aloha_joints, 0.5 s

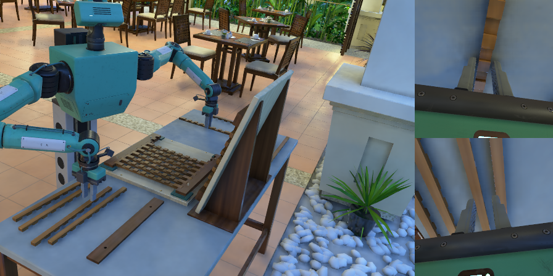R joints 75 65 -87 120 79 -84 -51, 480 -312 54, 0 0 -100, 96 27 0, 26. L joints 89 119 -110 121 -101 71 19, 247 605 16, 0 0 -100, -26 97 0, 26. Torso joints 611. Base. Camera 1467 -943 863, -56 71 -43, 74 66 13
[1.546, 2.068, -1.928, 2.113, -1.764, 1.238, 0.339, 0.24, 1.310, 1.132, -1.513, 2.090, 1.383, -1.470, -0.883, 0.24, 0.611, 0.000, 0.000, 0.000]

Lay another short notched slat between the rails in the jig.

[1.567, 2.069, -1.950, 2.111, -1.774, 1.239, 0.339, 0.07, 1.309, 1.131, -1.514, 2.090, 1.381, -1.468, -0.883, 0.24, 0.612, 0.000, 0.000, 0.000]
